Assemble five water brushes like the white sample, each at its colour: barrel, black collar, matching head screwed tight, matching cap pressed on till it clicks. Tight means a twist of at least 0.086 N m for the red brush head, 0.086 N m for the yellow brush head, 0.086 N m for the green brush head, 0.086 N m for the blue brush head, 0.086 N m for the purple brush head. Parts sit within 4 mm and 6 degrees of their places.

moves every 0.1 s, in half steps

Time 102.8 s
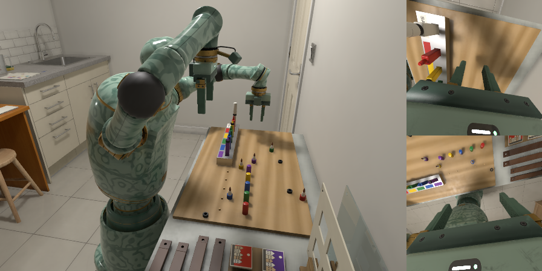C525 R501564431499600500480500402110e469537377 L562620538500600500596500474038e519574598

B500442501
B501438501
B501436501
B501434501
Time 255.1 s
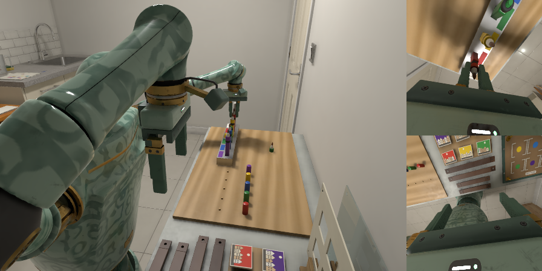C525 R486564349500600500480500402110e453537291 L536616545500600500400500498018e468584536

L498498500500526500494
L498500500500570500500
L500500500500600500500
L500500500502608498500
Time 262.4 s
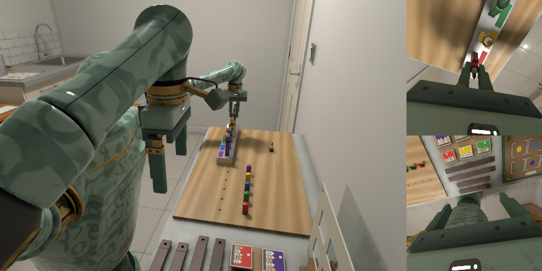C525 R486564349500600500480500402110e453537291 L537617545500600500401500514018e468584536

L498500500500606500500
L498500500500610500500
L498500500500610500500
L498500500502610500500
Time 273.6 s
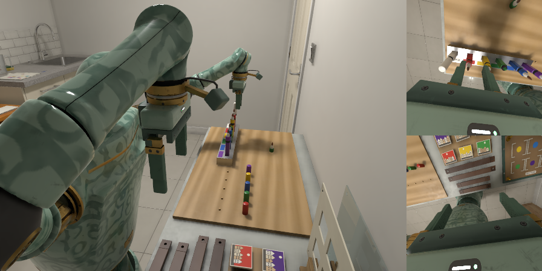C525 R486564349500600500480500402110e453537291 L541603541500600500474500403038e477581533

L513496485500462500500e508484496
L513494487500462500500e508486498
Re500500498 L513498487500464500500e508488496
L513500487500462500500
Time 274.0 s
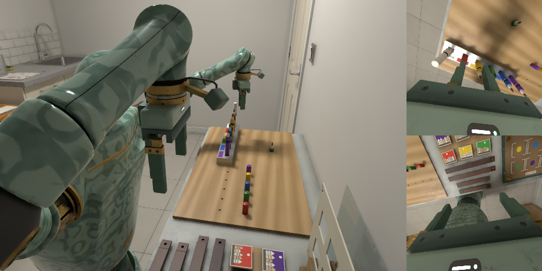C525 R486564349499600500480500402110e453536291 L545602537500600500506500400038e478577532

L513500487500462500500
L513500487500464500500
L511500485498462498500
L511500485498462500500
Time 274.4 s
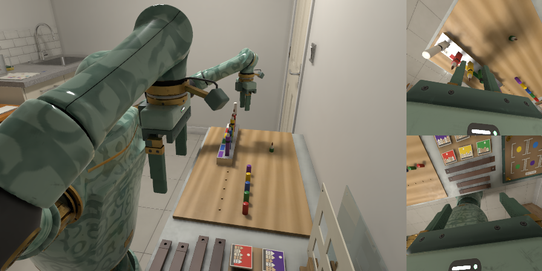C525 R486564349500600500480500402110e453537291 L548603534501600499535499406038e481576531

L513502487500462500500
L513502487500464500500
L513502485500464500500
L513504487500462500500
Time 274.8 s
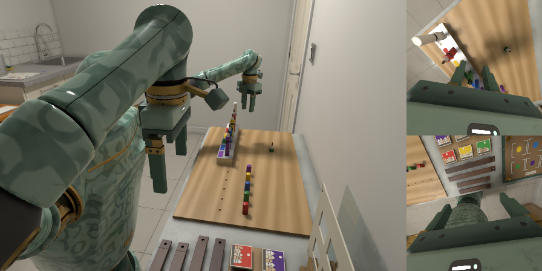C525 R486564349500600500480500402110e453537291 L550603532500600500556500417038e483575529

L513504487500462500500
L513504487500464500500
L513504485500464500500
L513506487500462500500
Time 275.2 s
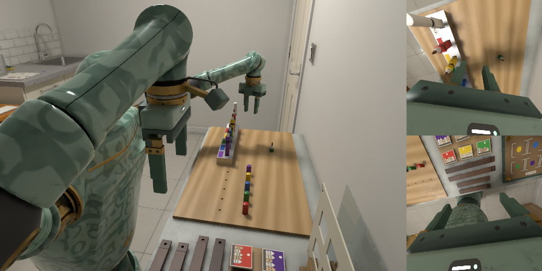C525 R486564349500600500480500402110e453537291 L554605529500600500580500440038e485575528

L513506487500462500500
L513506487500462500500
L511506487500462500500
L511506487500464500500
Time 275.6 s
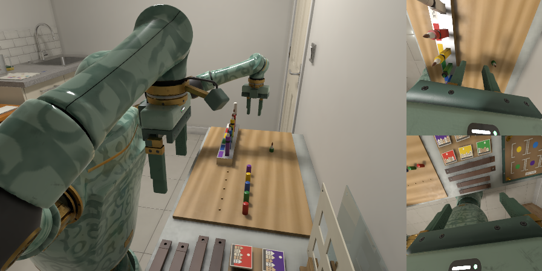C525 R486564349500600500480500402110e453537291 L557607526500600500594500465038e488574526

L513506485500464500500
L513506485500462500500e508490494
L513508487500462500500e508494496
L513506487500464498500
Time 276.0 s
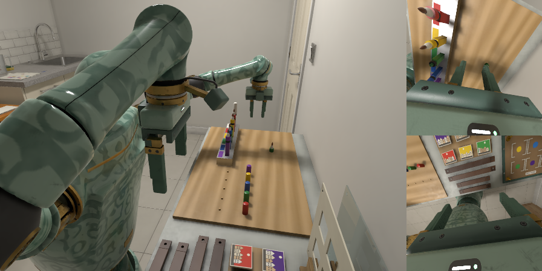C525 R486564349500600500480500402110e453537291 L560609523500600501600500493038e490573524

L513508487500464500500
L513508487498462500500
L511510487500462500500
L513510487500464500500
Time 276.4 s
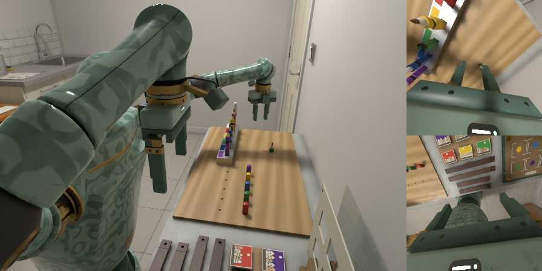C525 R486564349500600500480500402110e453537291 L563611520500600501598500522038e492572523

L513510485500464500500
L513510485500462500500
L513510487500462500500
L513510487500462500500
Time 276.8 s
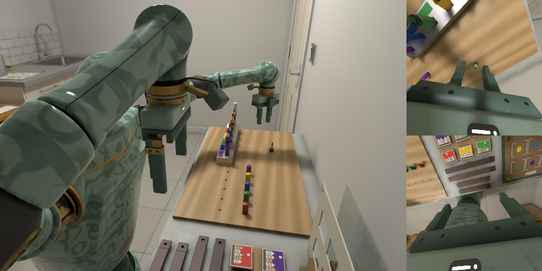C525 R486564349500600500480500402110e453537291 L566613517500600501587500549038e495572520

L513512487500464500500
L513512485500464498500
L513512487500462498500
L513514487498462500500
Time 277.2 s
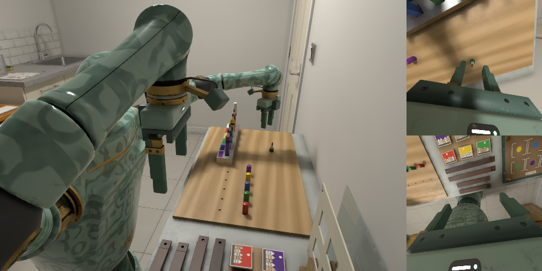C525 R486564349500600500480500402110e453537291 L569616514500600501570499571038e497572518

L513516485498462500500
L513516487500464500500
L513516487500464500500
L511518487500462500500e513494487
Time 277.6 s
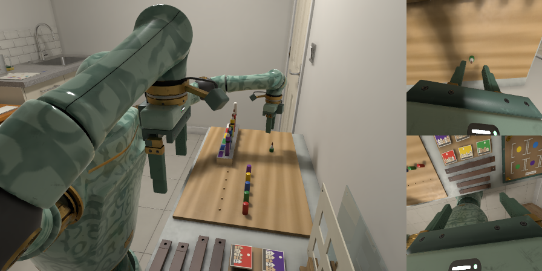C525 R486564349500600500480500402110e453537291 L573620511499600500547500588038e500572515

L511522487500464500500
L511522487500466500500
L511526489500470500500
L510526491500478498500
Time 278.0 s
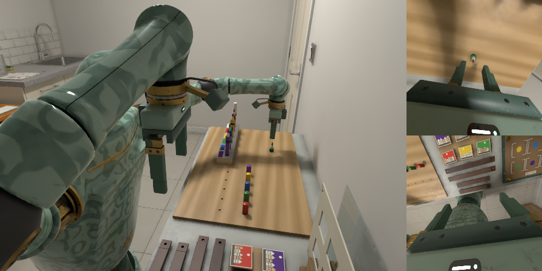C525 R486564349499600500480500402110e453537291 L575626508499600501524500597038e503572513

L504524496500486498500
L500512498
L500502500500498500500
hold
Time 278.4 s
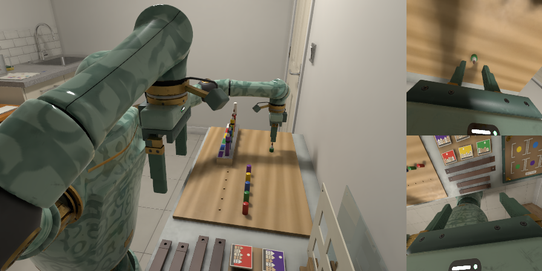C525 R486564349499600500480500402110e453537291 L576629508500600501520499598038e503574513

hold
hold
L498510500
L496520500498500500500
L498526500
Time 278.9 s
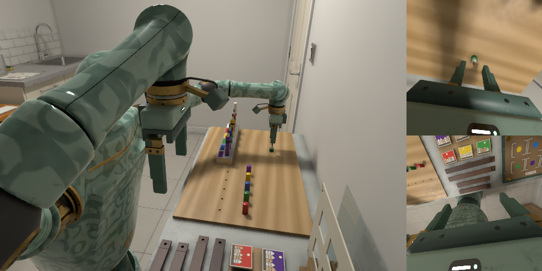C525 R486564349499600500480500402110e453537291 L575631508500600500520500598038e503575513

L500530500
L500536498
L498542500
L498534500
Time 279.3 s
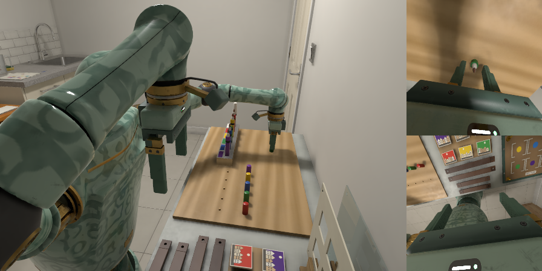C525 R486564349499600500480500402110e453537291 L575639508499600500520500598038e503578513

L500524500
L500510500
L500502500
hold
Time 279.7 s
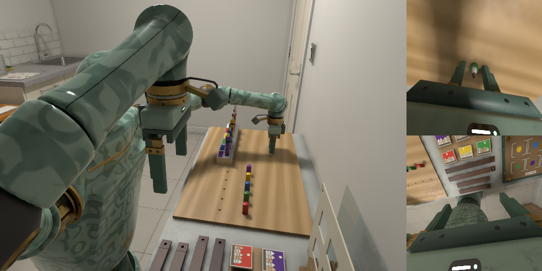C525 R486564349500600500480500402110e453537291 L575643508500600500520500598038e504580513

L498498500500500500475
hold
hold
hold
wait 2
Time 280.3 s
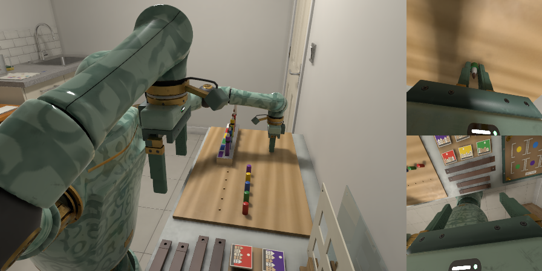C525 R486564349499600500480500402110e453537291 L575642508500600500520500598018e503580513

L486474503502496498500
L470452506502490498500
L446456509500484500500
L430474510498482502500
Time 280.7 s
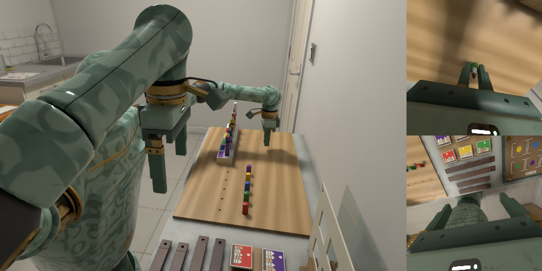C525 R486564349499600500480500402110e453536291 L567635510501600501511499599018e497577519

L436486510498486502500
L454490507500492502500
L476494503
hold
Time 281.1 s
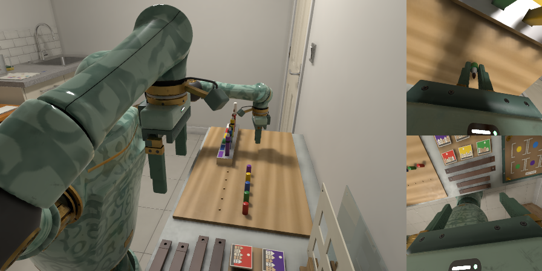C525 R486564349499600500480500402110e453537291 L559633511500600501506499600018e488577526

hold
hold
R498498500
R496490500 L498490500
R496478500e492480504 L498474500e496486500
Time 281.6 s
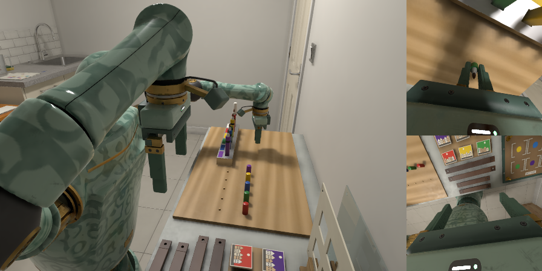C525 R486563349499600500480500402110e453536292 L559632511500600501506499600018e488577526

R494464500500500498500e486464505 L498460500500500498500e496476498
R492452502e484454507 L496450500e496470496
R496446500e483450511 L496444502e498468494
R500450500e485452511 L500450500e500466492
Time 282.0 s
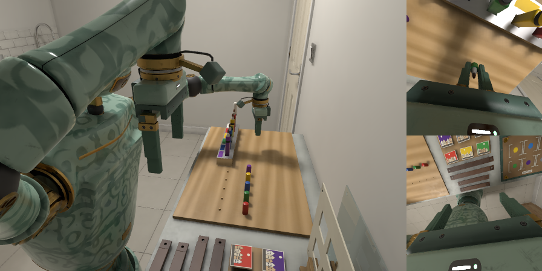C525 R485553349500600500480500402110e449527293 L559622511501600500506499600018e487571525

R500458500e486456509 L500458500e500466492
R498462500e486458507 L498460500e498468494
R500462500e488460507 L498462500e498468494
R500462500e490460507 L500462500e500466492
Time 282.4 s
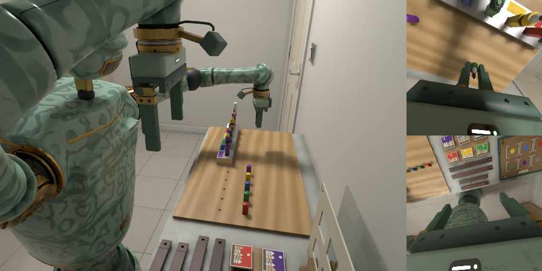C525 R485545349500600500480500402110e446517295 L559614511501600501506499600018e487564524

R500462500e490458507 L500462500e500466492
R500460500e488456507 L500462500e500466492
R500458500e488456507 L500460500e499466490
R500458500e488456507 L500458500e499466490
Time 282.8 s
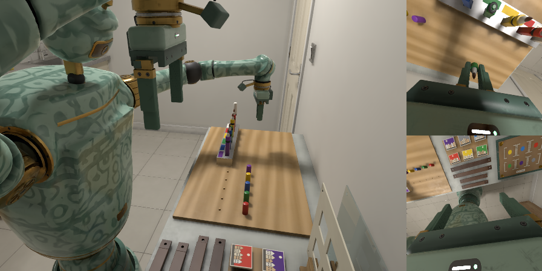C525 R485535349500600500480500402110e444508297 L559605511501600500506499600018e487556522

R502464498e490458507 L500462498e501470490
R502474498e494464502 L500474500e501474490
R502486500500500502500e498476502 L500486500500500502500e502486492
R502496500 L500496500e502500494
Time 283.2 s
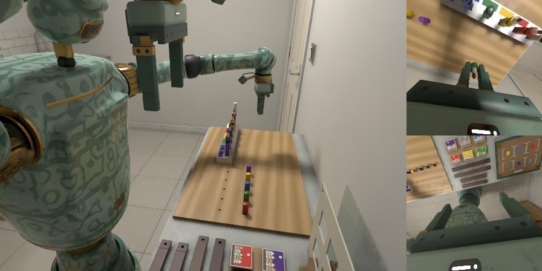C525 R485530349500600500480500402110e442500298 L559599511500600501506499600018e488551519

hold
hold
hold
hold
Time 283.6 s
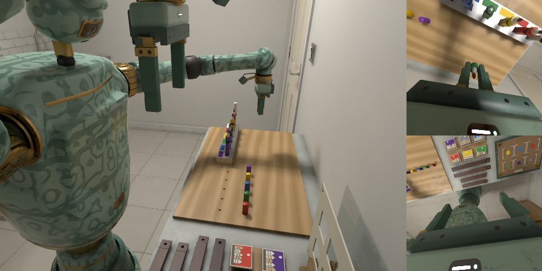C525 R486530349499600500480500402110e442500298 L560599511500600501506499600018e488551519

L468508504500496500500
L436518510498492500500
L413522515498484500500
L401524516498476500500
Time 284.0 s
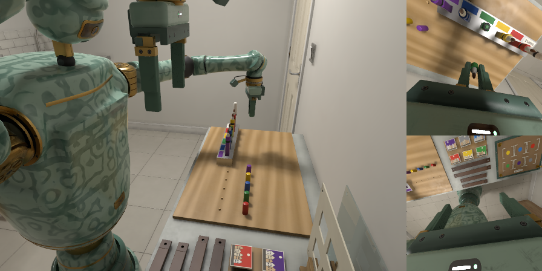C525 R486530349499600500480500402110e442500298 L548602513501600501499499600018e477552528

L405528514498472500500
L419532513498474502500
L444534509500482502500
L470530504500490502500
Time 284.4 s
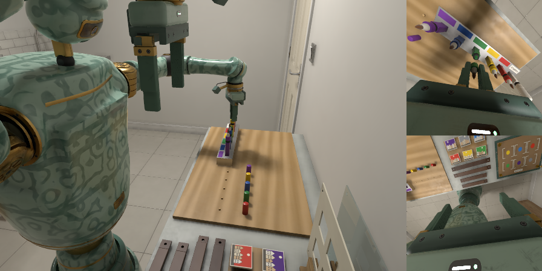C525 R486530349499600500480500402110e442500298 L531609515500600500482500598018e462552537

L488518501
hold
hold
hold
hold
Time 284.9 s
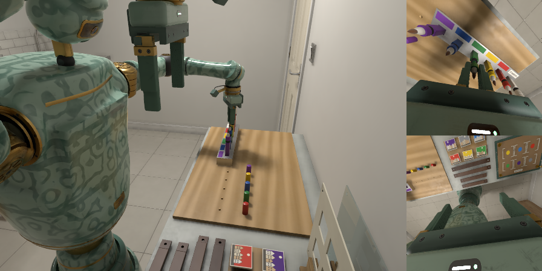C525 R486530349499600500480500402110e442500298 L530612516500600500480500598018e461552537

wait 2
L500502502
L500508502498500498500
L498514500
L498516500500500500500
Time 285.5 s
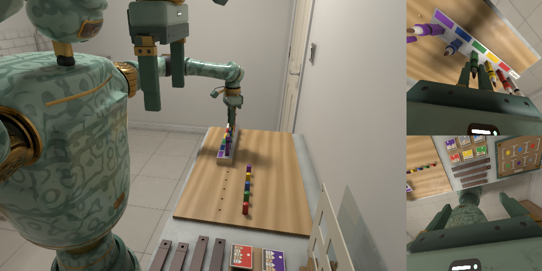C525 R486530349499600500480500402110e442500298 L530613516501600499480501598018e460553537

L500516500
L500514500
hold
L498504502500506500500
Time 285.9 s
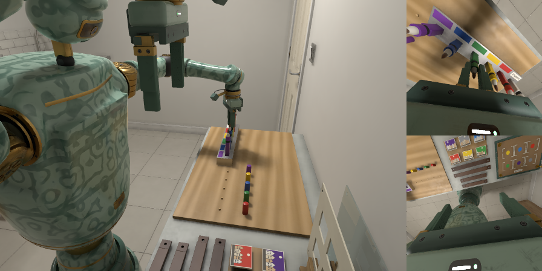C525 R486530348499600500480500402110e442500298 L530616516500600500480500598018e461553537

L498504502500544500500
L500504500502586500500
L500504500502606500500
L498504502502610500500
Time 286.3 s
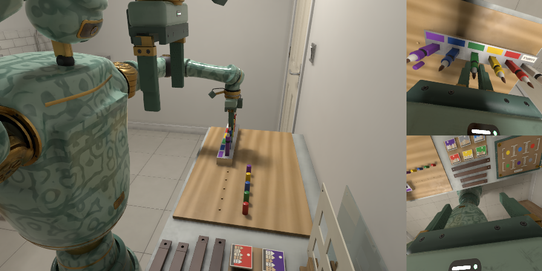C525 R486530349499600500480500402110e442500298 L530616516500600500531500595018e461553537

L498504502500612500500
L500504500500610500500
L500504500502610500500
L500504500502610500500
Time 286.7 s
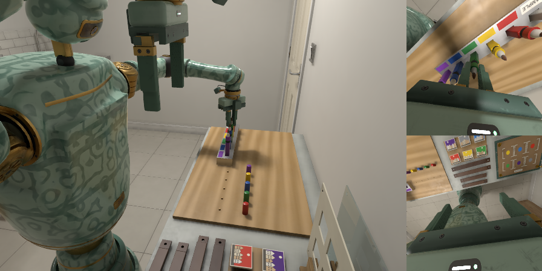C525 R486530349499600500480500402110e442500298 L530616516500600499591501541018e461554537

L500504500502610500500
L500504500502610500500
L498506500500610500500
L498504500500610500500
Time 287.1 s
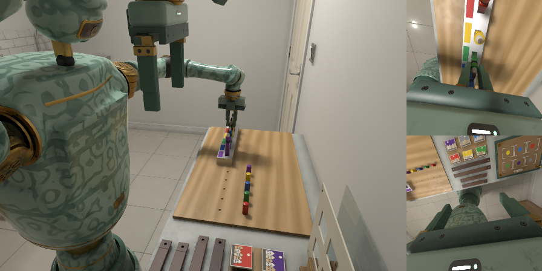C525 R486530349499600500480500402110e442500298 L530616516499600500592501462018e461554537

L500504500500610500500
L500506500500610500500
L498504500502610500500
L498504500502610498500
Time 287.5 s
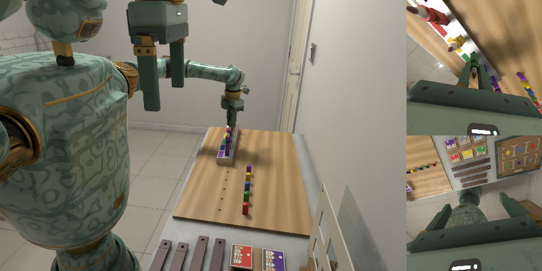C525 R486530349499600500480500402110e442500298 L530616516500600500535501406018e461554537

L500506500500610500500
L500506500500610500500e502496502
L498504500500610500500
L498504500500604500500
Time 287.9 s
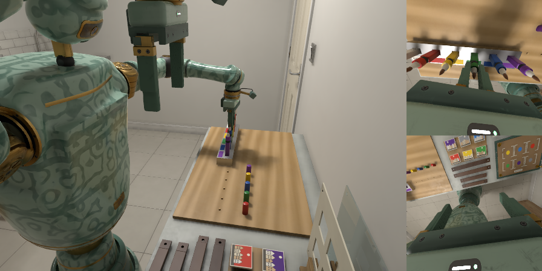C525 R486530348499600500480500402110e442500298 L530616516500600500455500410018e461554537

L498504500500564500500
L498504500500524500500
hold
hold
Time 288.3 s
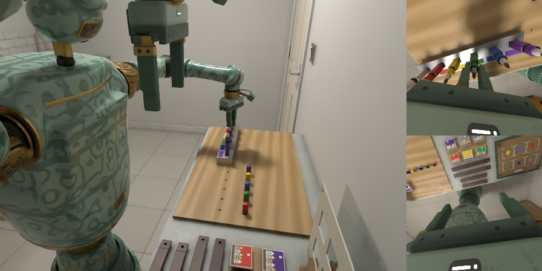C525 R486530349499600500480500402110e442500298 L530616516500600500432500427018e461554537

L500504502500500500512
hold
L500504500
hold
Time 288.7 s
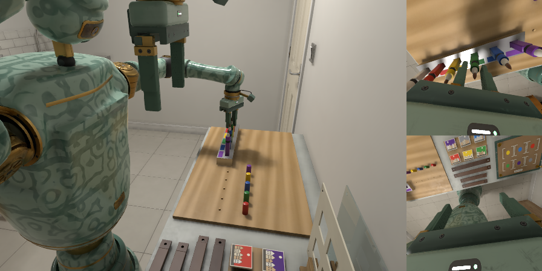C525 R486530349499600500480500402110e442500298 L530617516500600500432500427030e461554537

L498498498500492500500
L498498500500454500500
L498498500500412500500
L500498500500394500500
